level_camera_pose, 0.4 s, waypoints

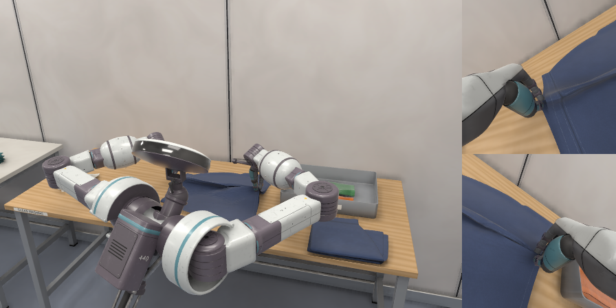R 108 935 1752, 0 100 0, 28 0 96, 0, tips 23 50 151, 30 70 154, 6 69 152. L -321 919 1887, 1 100 2, -19 3 -98, 0, tips 21 -52 151, 29 -69 154, 6 -65 152. Base. Camera 1799, -1 40 92, 100 2 0
R527734688500600500528500596000t500500500i500500500m500500500 L420730722501600502481503402000t500500500i500500500m500500500 B500500500

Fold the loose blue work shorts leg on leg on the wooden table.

R527728688500600500528500596000t501509497i500491497m500499500 L420723722501600501479501402000t503490496i500510497
